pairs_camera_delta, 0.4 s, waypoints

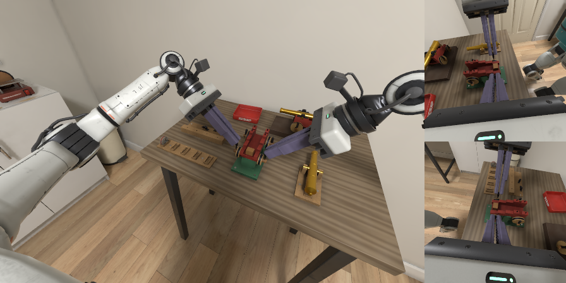R 156 27 442, -57 38 72, 49 -55 68, 6. L 62 -7 483, 66 74 13, -48 55 -68, 6. Base. Head 22 39. Camera 389, 0 -78 -63

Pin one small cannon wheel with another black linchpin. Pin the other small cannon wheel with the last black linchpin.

R: position x=+0 y=+5 z=+4 grip=-6 | L: position x=+0 y=+5 z=+3 grip=-6 | base forward=+0 left=+0 turn_left=+0.0 | head pan=+0.1 tilt=+0.0
